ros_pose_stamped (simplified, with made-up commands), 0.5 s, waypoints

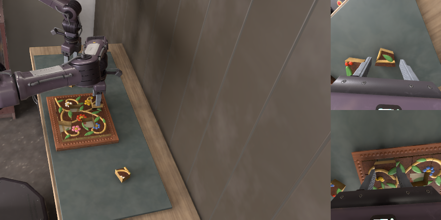R 501 57 85, 1 0 -100, -7 -100 0, 52. L 460 366 64, 0 0 -100, 67 74 0, 71. Base. Camera 96 -1156 1245, 40 63 -67, 91 -38 18
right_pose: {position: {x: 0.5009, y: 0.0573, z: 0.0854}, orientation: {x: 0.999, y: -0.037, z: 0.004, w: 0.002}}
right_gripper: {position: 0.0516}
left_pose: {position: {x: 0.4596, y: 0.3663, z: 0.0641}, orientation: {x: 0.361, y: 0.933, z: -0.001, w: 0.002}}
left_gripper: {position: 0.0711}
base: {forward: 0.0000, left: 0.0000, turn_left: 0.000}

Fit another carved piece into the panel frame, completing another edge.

right_pose: {position: {x: 0.5017, y: 0.0562, z: 0.0743}, orientation: {x: 0.999, y: -0.037, z: 0.004, w: 0.002}}
right_gripper: {position: 0.0421}
left_pose: {position: {x: 0.4607, y: 0.3662, z: 0.0574}, orientation: {x: 0.362, y: 0.932, z: -0.001, w: 0.002}}
base: {forward: -0.0001, left: 0.0004, turn_left: 0.000}
